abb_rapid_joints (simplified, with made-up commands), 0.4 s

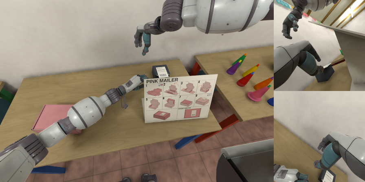R joints 116 52 -116 116 60 -43 66, 677 -130 1138, 5 16 -98, 96 27 10, 52, tips 21 22 153, 29 94 155, 6 94 154. L joints 40 28 -65 90 4 16 37, 618 -161 904, 37 -76 -53, -24 47 -85, 10, tips 22 -37 153, 23 -79 155, 8 -54 93. Torso joints 561. Base. Head -9 54. Camera 110 -12 1532, 58 -9 -81, -16 -99 0
T_ROB_R: MoveAbsJ [116.1,52.3,-115.9,115.7,59.6,-42.8,66.1], v10, fine, tool0;
T_ROB_R: g_MoveTo 51.8;
T_ROB_R: Set_thumb [21.5,21.8,153.2];
T_ROB_R: Set_index [29.5,93.6,154.9];
T_ROB_R: Set_middle [5.8,94.4,154.3];
T_ROB_L: MoveAbsJ [40.4,28.2,-65.0,90.3,3.5,16.4,37.3], v10, fine, tool0;
T_ROB_L: g_MoveTo 9.9;
T_ROB_L: Set_thumb [21.5,-36.6,153.3];
T_ROB_L: Set_index [23.2,-79.3,154.9];
T_ROB_L: Set_middle [8.4,-54.5,92.8];
Set_torso [561.3];
Set_base [0.0,0.0,0.0];
Set_head [-9.3,54.2];

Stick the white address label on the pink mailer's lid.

T_ROB_R: MoveAbsJ [116.1,52.4,-115.9,115.6,59.6,-42.7,66.1], v10, fine, tool0;
T_ROB_R: g_MoveTo 52.1;
T_ROB_R: Set_thumb [21.5,21.0,153.4];
T_ROB_R: Set_index [29.5,93.8,154.9];
T_ROB_L: MoveAbsJ [42.5,17.9,-65.3,78.2,2.6,19.1,35.6], v300, fine, tool0;
T_ROB_L: g_MoveTo 10.0;
T_ROB_L: Set_thumb [21.4,-36.7,153.3];
T_ROB_L: Set_index [23.0,-79.5,154.9];
T_ROB_L: Set_middle [8.4,-54.6,92.8];
Set_base [-0.1,0.2,0.0];
